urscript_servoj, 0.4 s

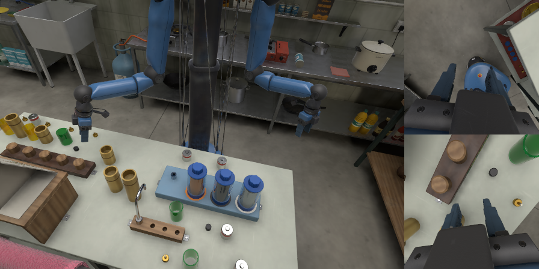R joints 60 4 94 -2 -82 9, 297 -605 139, 11 -26 -96, -93 -36 -1, 42. L joints 43 -4 106 2 -98 -17, 341 451 151, 8 3 -100, 43 -90 0, 56. Torso joints 841. Base. Camera 1099 -192 925, -70 12 -70, 12 99 6
servoj([1.0449, 0.0747, 1.6363, -0.0379, -1.4314, 0.1561]) # right
rq_move(141) # right
servoj([0.7531, -0.0622, 1.8522, 0.0308, -1.7071, -0.3041]) # left
rq_move(104) # left
set_torso([0.841])
set_base([0.000, 0.000, 0.0000])

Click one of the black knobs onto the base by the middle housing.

servoj([1.2358, 0.2054, 1.2684, 0.1102, -1.1530, -0.3249]) # right
servoj([0.7521, -0.0620, 1.8518, 0.0299, -1.7067, -0.3032]) # left
set_base([0.000, 0.000, -0.0001])
